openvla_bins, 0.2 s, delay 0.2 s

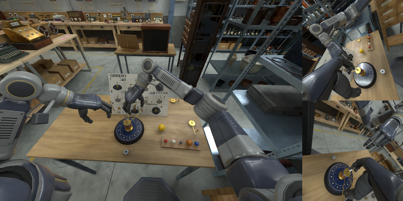R -85 44 556, 0 69 73, -81 42 -40, 63, tips 15 7 124, 24 86 125, 6 85 125, -10 40 65, -22 39 59. L -225 75 440, 0 68 73, -89 33 -31, 58, tips 15 -10 125, 24 -83 125, 6 -84 126, -10 -40 66, -21 -39 60. Base. Camera 1483, 0 -69 -72

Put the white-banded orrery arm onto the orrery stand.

163 130 141 128 129 129 167 128 128 128 128 128 128 128 128 128 128 128 128 128 128 128 128 128 128 128 128 128 156 128 128 128 128 128 128 128 128 128 128 128 128 128 128 128 128 128 128
